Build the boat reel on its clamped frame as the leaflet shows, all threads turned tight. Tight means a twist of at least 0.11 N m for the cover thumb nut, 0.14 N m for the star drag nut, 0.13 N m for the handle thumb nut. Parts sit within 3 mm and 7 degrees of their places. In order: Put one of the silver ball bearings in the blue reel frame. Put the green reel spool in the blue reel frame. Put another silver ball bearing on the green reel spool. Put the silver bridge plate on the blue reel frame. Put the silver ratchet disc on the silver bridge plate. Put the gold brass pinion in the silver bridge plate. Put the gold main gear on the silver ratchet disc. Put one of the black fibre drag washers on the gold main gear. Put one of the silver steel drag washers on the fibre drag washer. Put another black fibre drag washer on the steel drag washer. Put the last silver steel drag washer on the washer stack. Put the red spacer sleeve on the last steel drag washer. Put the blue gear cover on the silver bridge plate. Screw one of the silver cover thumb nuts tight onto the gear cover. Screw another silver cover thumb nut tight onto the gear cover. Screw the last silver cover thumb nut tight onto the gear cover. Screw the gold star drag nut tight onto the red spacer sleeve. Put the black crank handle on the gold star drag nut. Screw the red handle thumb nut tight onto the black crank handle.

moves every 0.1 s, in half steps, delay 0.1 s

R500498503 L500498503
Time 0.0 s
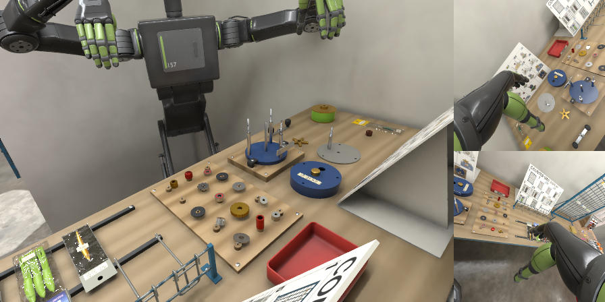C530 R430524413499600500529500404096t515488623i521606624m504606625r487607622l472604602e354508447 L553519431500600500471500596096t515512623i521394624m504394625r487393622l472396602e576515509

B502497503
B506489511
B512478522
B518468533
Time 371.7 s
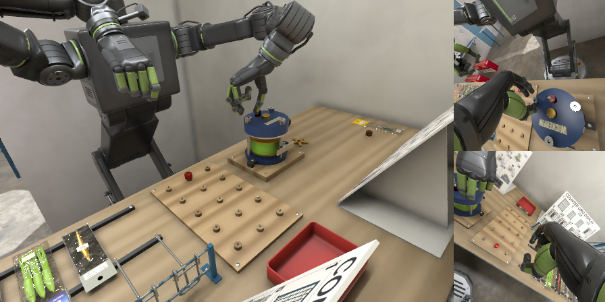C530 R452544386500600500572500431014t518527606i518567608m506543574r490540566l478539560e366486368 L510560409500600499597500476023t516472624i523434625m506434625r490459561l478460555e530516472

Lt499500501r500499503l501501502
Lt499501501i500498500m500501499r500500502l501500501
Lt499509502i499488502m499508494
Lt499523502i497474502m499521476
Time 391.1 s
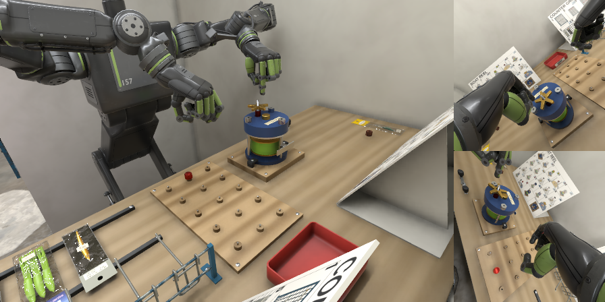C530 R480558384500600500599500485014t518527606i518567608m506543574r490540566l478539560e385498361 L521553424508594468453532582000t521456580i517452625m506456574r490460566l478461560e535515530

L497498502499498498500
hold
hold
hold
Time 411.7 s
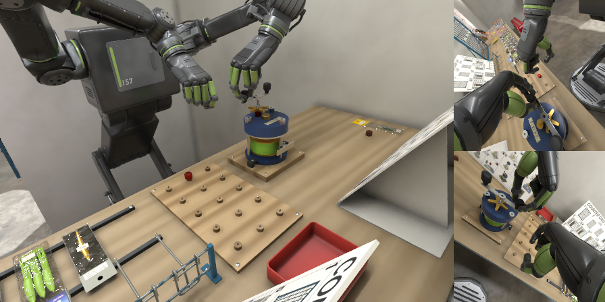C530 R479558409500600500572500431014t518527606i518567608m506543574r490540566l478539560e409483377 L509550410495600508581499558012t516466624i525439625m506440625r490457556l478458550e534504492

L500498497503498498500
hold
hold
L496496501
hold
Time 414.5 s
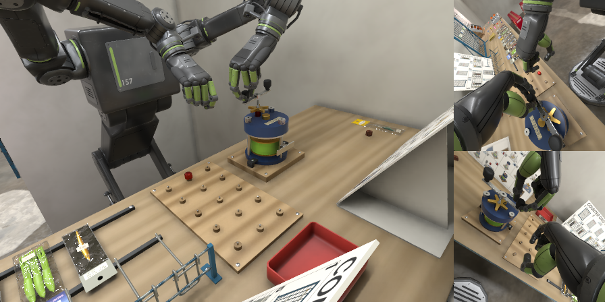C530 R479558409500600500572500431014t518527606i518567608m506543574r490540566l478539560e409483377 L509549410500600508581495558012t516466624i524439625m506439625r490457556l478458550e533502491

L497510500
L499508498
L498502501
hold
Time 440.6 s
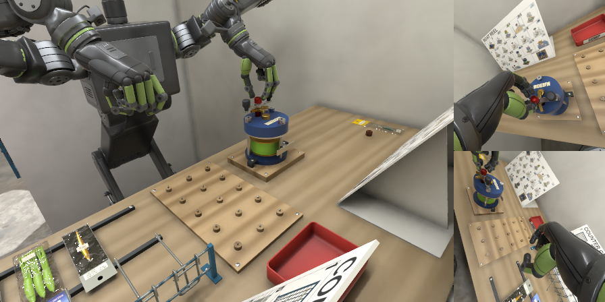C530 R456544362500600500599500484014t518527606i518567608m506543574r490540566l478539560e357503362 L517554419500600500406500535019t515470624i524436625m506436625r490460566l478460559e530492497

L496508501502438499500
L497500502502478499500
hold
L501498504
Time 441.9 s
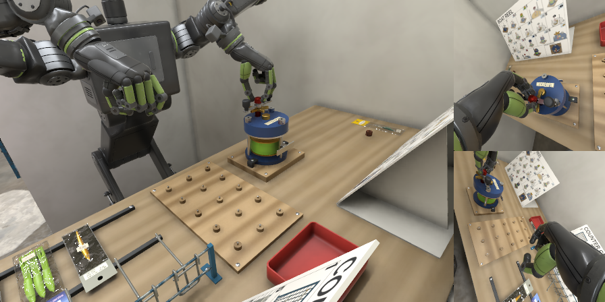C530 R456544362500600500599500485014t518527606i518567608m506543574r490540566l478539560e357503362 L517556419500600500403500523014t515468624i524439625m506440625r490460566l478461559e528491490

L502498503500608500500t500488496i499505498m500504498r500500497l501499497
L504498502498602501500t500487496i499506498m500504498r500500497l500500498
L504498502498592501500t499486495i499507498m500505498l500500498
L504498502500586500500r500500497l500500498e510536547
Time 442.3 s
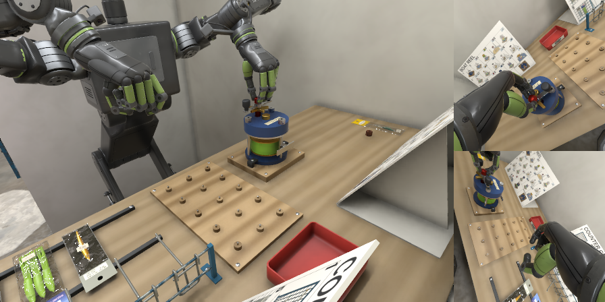C530 R456544362500600500599500484014t518527606i518567608m506543574r490540566l478539560e357503362 L517556419500600501447499585012t516466624i524439625m506440624r490460562l479460555e534500510

L504498502500584500500i499508498m500506498l500499498
L503500500498582501500r500499497l500499498
L503500500500584503500
L503500500501584502500
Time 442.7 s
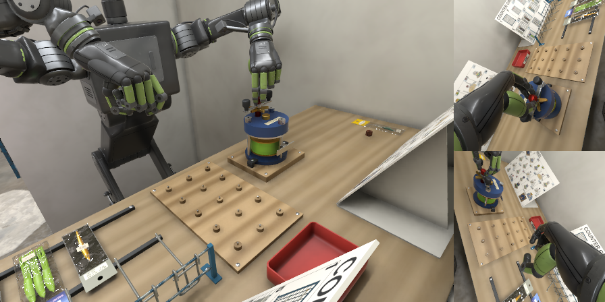C530 R456544362500600500599500484014t518527606i518567608m506543574r490540566l478539560e357503362 L517556419501600500508500600011t516466624i524439625m506441624r490460559l479459553e536507516

L503500500501588502500t498487496r500499498l500499499
L500500500501596502500
L500502500501604502500
L500502500503608500500t498487496r499498499e496514406
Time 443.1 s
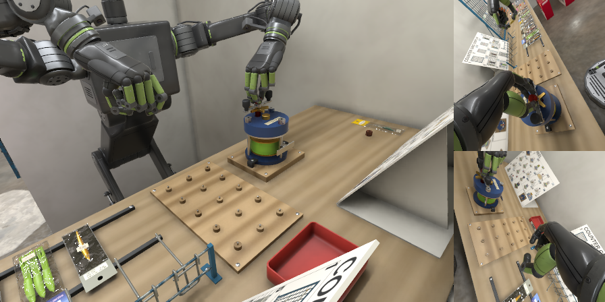C530 R456544362500600500599500484014t518527606i518567608m506543574r490540566l478539560e357503362 L518555418501600500568500573011t516465624i525439626m506440625r490458556l478458551e538514508

L498502501503610500500
L498500501504608502500e479504396
L498500501504600502500
L497500502503564500500
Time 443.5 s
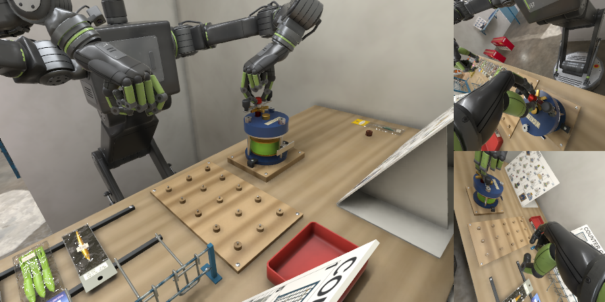C530 R456544362500600500599500484014t518527606i518567608m506543574r490540566l478539560e357503362 L518555418500600499600500502011t515465624i525439626m506440625r490457556l478458551e536516487

hold
hold
hold
L498500501502492499500t500490497i498506498m500505498
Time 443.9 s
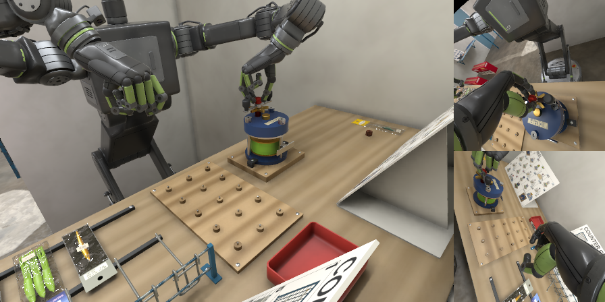C530 R456544362500600500599500485014t518527606i518567608m506543574r490540566l478539560e357503362 L518555418500600499597500474011t514466624i524440625m506440625r490457556l478458551e534517480

L498500501500478500500t500496499i499502499m500502499
L501494502500444500500t500501500i500499500m500499500e514494549
L502488503499408498500t500503500i500497500m500497500
L502484503499390498500i500497500m500497500e518488600
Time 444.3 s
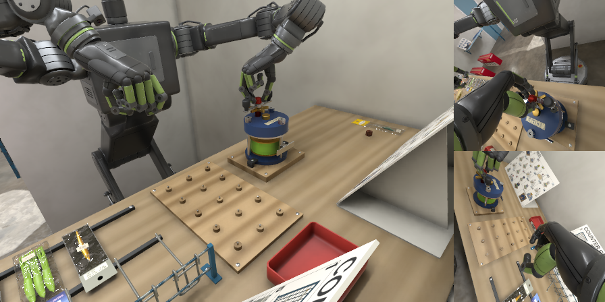C530 R456544362500600500599500485014t518527606i518567608m506543574r490540566l478539560e357503362 L518555418500600500600500495013t514467624i524439625m507439625r490457556l478458551e535516485

L501484504497388500500e511484603
L501490504497390500500e503482596
L500494503497394500500e497480584
L498494501497402500500t501501500r500501502l500500503e490466564
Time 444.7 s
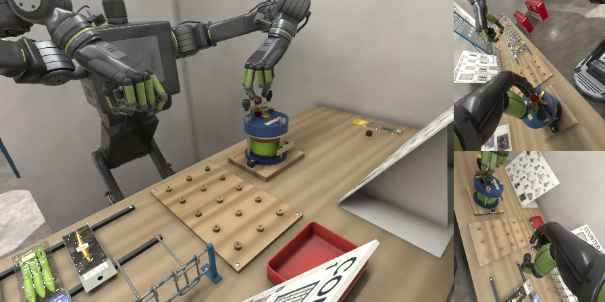C530 R456544362500600500599500484014t518527606i518567608m506543574r490540566l478539560e357503362 L518553418501600501572499569018t514469624i524436625m507436625r490457556l478458551e538513506

L497494502497412500500r501504504l501502505
L497496502497416500500r500501505l500501503
L497496502497416500500r500501503l501503504e487460512
L497496502497416500500r500500502l501502503
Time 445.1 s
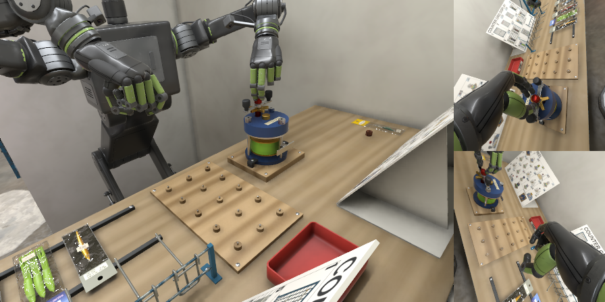C530 R456544362500600500599500484014t518527606i518567608m506543574r490540566l478539560e357503362 L518553419500600500511500599019t515470624i524436625m507436625r490460560l478460555e536506516

L497496502500414500500r500499504
L497496500500410500500i499500500r500499504l500500502e496476454
L497496500499406498500r500500502
L496504501498398501500r500501501
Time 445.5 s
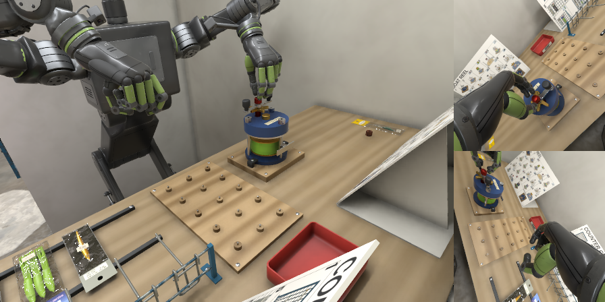C530 R456544362500600500599500485014t518527606i518567608m506543574r490540566l478539560e357503362 L518553419500600500449500586019t515470624i524436625m507436625r490459564l479462558e533498511

L494506499500392500500r500501501
L494510499500388500500e463462388
L496512501502398499500r500500501e460468401
L497506502502438499500
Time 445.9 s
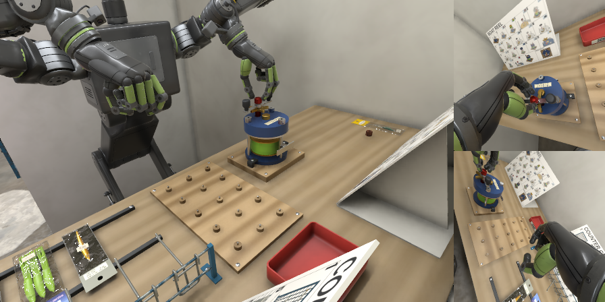C530 R456544362500600500599500484014t518527606i518567608m506543574r490540566l478539560e357503362 L517555419499600499403499525019t515470624i523436625m507436625r490460565l478461559e528491492

L498500504502478499500
hold
hold
L500500503500506500500t500496500i500505500m500504500
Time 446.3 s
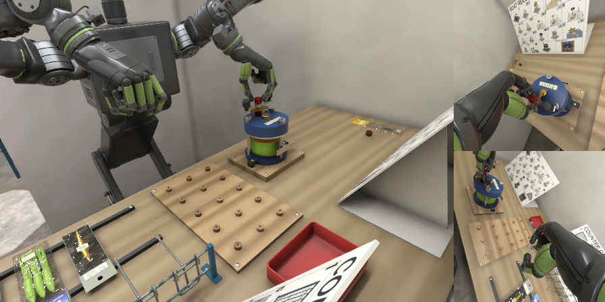C530 R456544362500600500599500484014t518527606i518567608m506543574r490540566l478539560e357503362 L517555419500600500400500497019t515470624i523436625m507436625r490460566l478461559e525489484

L498500501500514500500
L500498503500524500500i500505500m500504500
L500498503501538502500i500502499m500500499
L501498504501566502500t501492497i499504498m500503498r500500498l501499499
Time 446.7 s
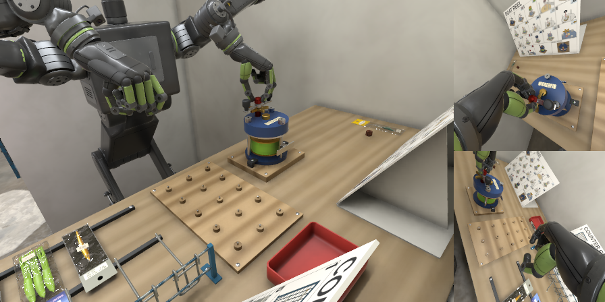C530 R456544362500600500599500485014t518527606i518567608m506543574r490540566l478539560e357503362 L517556419501600500400501507014t515468624i524439626m507439625r490460566l478461559e526489486

L502498503500592500500t501486495i499507497m499506497r500500497l501499497e532528588
L504498505500604500500t501485495i499508498
L504498505500606500500r500500497l501500497
L505498504500600500500r500500497e520548582
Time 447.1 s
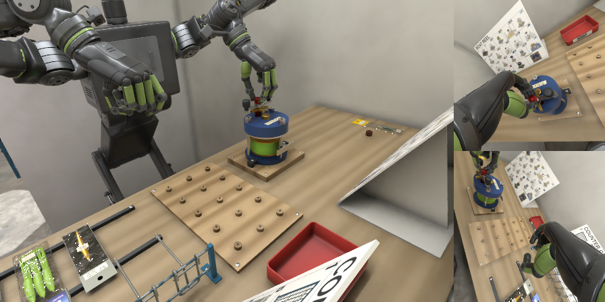C530 R456544362500600500599500484014t518527606i518567608m506543574r490540566l478539560e357503362 L517556419500600501423499564012t516466624i524439625m506441624r490460563l479460557e532495502

L505498504498590501500i498508497l500500498
L504500502498586501500t499487496i498509497r500500497l500500498
L504500502501584502500
L504500502501582502500r500499497l500499498
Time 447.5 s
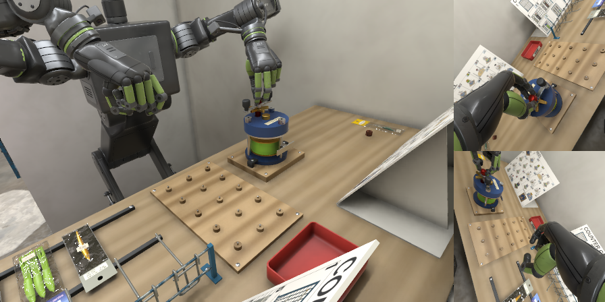C530 R456544362500600500599500484014t518527606i518567608m506543574r490540566l478539560e357503362 L517555419500600500483500599011t516466624i524439625m506441624r490460560l479460554e535505516

L503500500501584502500
L503500500501586502500
L503502500501590502500r499499499l500499499
L501502502501600502500
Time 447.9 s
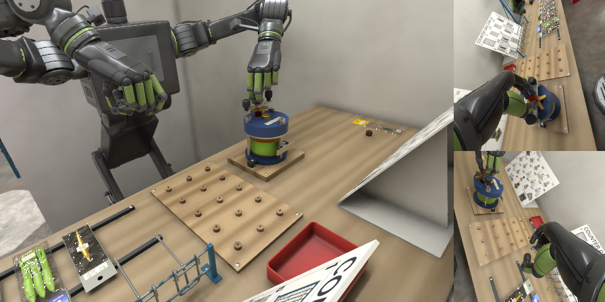C530 R456544362500600500599500484014t518527606i518567608m506543574r490540566l478539560e357503362 L518555418501600501544499590011t516466624i524439626m506441624r490459557l479460552e537511513

L501502502501604502500e500518416
L500502500501608502500t498488496r500499499l500499499
L498500501501608502500
L498500501502610503500e477502393
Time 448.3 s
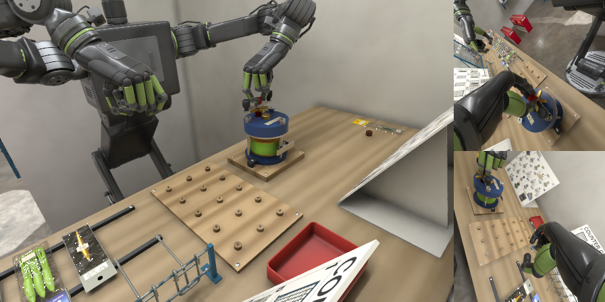C530 R456544362500600500599500484014t518527606i518567608m506543574r490540566l478539560e357503362 L518555418501600499594499534011t515465624i524439626m506440624r490458557l478458551e538516496

L497500500503588500500
L498500501503546500500
L497500502
hold
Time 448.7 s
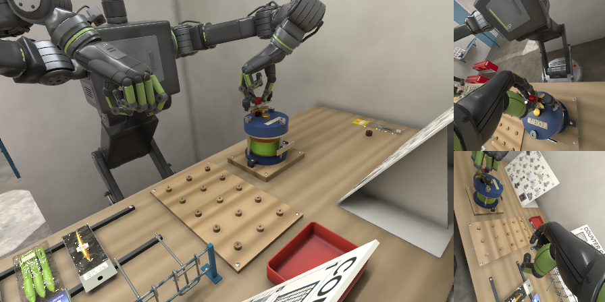C530 R456544362500600500599500485014t518527606i518567608m506543574r490540566l478539560e357503362 L518555418500600499597500475011t514465624i524439625m506440624r490457556l478458551e534516480

hold
L498500501500492500500t500493498i499505498m500503499
L498500501500478500500t500499500i500501500m500501500
L500494503499444498500t500502500i500498500m500498500
